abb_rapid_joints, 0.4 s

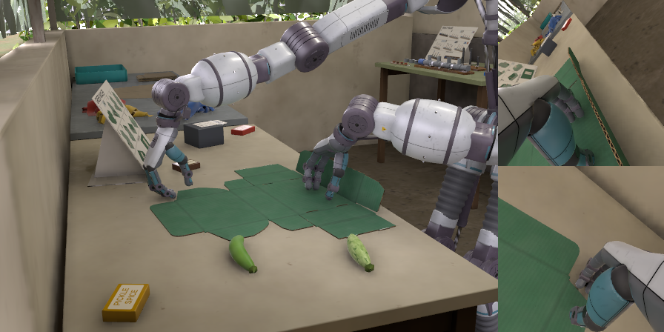R joints 74 11 -38 24 37 -71 11, 886 -258 811, -46 6 -89, 88 -10 -46, 35, tips 21 30 153, 30 85 155, 6 85 155. L joints 37 26 -48 104 56 -64 -52, 554 -46 804, 25 -5 -97, 8 100 -3, 62, tips 20 -16 153, 29 -98 154, 6 -99 154. Torso joints 547. Base. Camera 1383 1118 1285, -44 -85 -28, -88 47 -3
T_ROB_R: MoveAbsJ [73.7,11.4,-37.7,23.8,37.1,-71.2,10.7], vmax, fine, tool0;
T_ROB_R: g_MoveTo 34.7;
T_ROB_R: Set_thumb [21.4,30.2,153.3];
T_ROB_R: Set_index [29.6,85.4,154.6];
T_ROB_R: Set_middle [5.6,85.3,154.5];
T_ROB_L: MoveAbsJ [36.7,26.5,-47.8,103.9,55.6,-63.5,-52.4], vmax, fine, tool0;
T_ROB_L: g_MoveTo 62.0;
T_ROB_L: Set_thumb [19.9,-15.9,152.7];
T_ROB_L: Set_index [29.2,-97.9,154.4];
T_ROB_L: Set_middle [5.8,-98.9,154.2];
Set_torso [546.5];
Set_base [0.0,0.0,0.0];

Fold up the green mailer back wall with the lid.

T_ROB_R: MoveAbsJ [74.5,10.9,-37.6,22.1,37.0,-70.3,10.1], vmax, fine, tool0;
T_ROB_R: g_MoveTo 35.1;
T_ROB_R: Set_thumb [21.3,30.4,153.2];
T_ROB_R: Set_index [29.6,85.5,154.6];
T_ROB_R: Set_middle [5.7,85.7,154.7];
T_ROB_L: MoveAbsJ [36.5,26.5,-47.7,102.9,56.3,-62.7,-53.7], vmax, fine, tool0;
T_ROB_L: g_MoveTo 62.4;
T_ROB_L: Set_thumb [21.6,-16.4,153.4];
T_ROB_L: Set_index [29.9,-99.5,154.5];
T_ROB_L: Set_middle [5.9,-99.5,154.5];
Set_torso [545.3];
